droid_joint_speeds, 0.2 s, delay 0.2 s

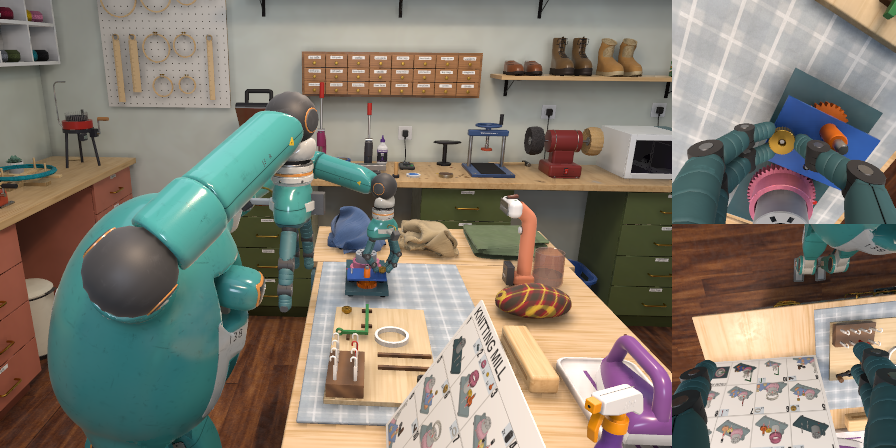R joints 119 88 -59 117 130 -112 -23, 307 -257 1218, 0 0 -100, 0 100 0, 126, tips 0 -75 146, 12 74 147, -12 74 147. L joints 82 95 -74 100 -79 80 -130, 436 443 958, 1 0 -100, -90 -44 0, 15, tips 0 17 144, 12 -16 146, -12 -15 146. Torso joints 468. Base. Camera 435 -990 1540, -9 95 -30, 100 9 1

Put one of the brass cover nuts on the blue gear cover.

[0.00, 0.00, 0.00, 0.00, 0.00, 0.00, 0.00, 0.00, 0.000, 0.000, 0.000, 0.000, 0.000, 0.000, 0.000, 0.000, 0.000, 0.01, 0.00, 0.02, 0.00, -0.02, 0.03, 0.98, 0.85, 0.000, 0.037, 0.006, 0.000, -0.031, 0.005, 0.000, -0.032, 0.006, 0.000, 0.000, 0.000, 0.00]
